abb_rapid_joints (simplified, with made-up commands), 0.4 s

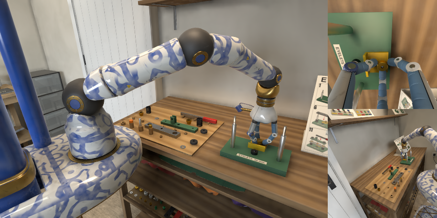R joints 45 64 34 62 -34 63 7, 592 -286 46, 1 1 -100, 95 -32 0, 25, tips 0 -21 146, 20 11 146, -15 9 147. Torso joints 537. Base. Camera -104 -559 464, 59 72 -38, 76 -65 -6
MoveAbsJ [44.9,64.0,33.8,62.0,-33.5,62.7,6.8], v10, fine, tool0;
g_MoveTo 25.2;
Set_thumb [0.0,-21.4,146.0];
Set_index [19.9,10.9,146.0];
Set_middle [-15.1,9.3,146.8];
Set_torso [536.8];
Set_base [0.0,0.0,0.0];

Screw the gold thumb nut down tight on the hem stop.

MoveAbsJ [44.7,64.1,33.7,62.0,-33.5,62.7,6.9], v10, fine, tool0;
g_MoveTo 17.0;
Set_thumb [0.0,8.3,128.3];
Set_index [-15.8,-8.7,120.2];
Set_middle [20.4,-11.8,116.1];
Set_base [0.1,0.0,0.0];
